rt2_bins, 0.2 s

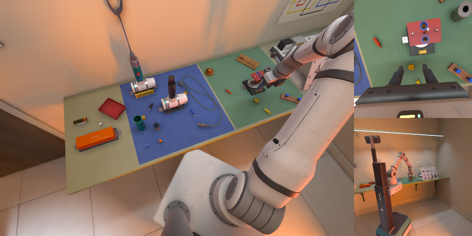R 645 7 100, 9 9 -99, 71 -71 0, 51. Base. Head 28 63. Camera -20 179 739, 40 21 -89, 47 -88 0

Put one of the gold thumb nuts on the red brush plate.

0 117 124 112 117 139 127 154 128 128 128 128 128
